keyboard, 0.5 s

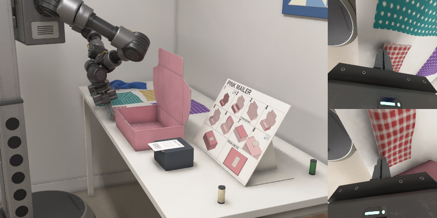R -251 603 1897, 28 96 9, 92 -29 27, 2. L -304 604 2080, 28 96 8, 91 -29 28, 2. Base. Camera 1412, 0 29 96, 100 -1 0

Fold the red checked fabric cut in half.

R> a6 f4 s1 l1 L> a7 f4 s1 l1
